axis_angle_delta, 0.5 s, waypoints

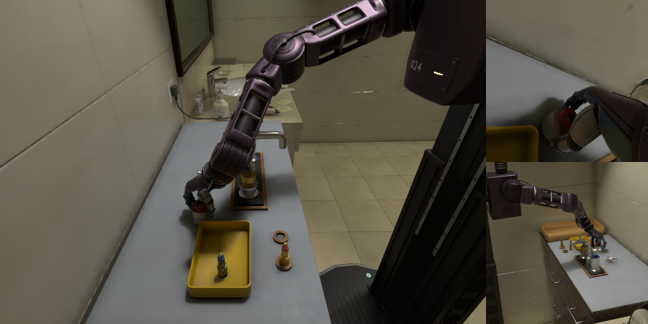R 584 -26 867, 0 0 -100, 75 -66 0, 50, tips 12 7 105, 20 70 105, 5 70 105, -8 35 47, -18 35 42. Base. Camera 504 477 1321, -5 -84 -54, -100 8 -3

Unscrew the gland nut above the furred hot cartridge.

position: -4.4 -2.4 7.4; rotation: 0.06 -0.04 1.00 2.0; gripper: 5.6; thumb: 0.1 -0.2 0.0; index: 0.0 0.4 0.0; middle: 0.0 0.5 0.0; ring: 0.0 -0.2 0.7; little: 0.1 -0.3 0.6
base: 0.0 0.0 0.0
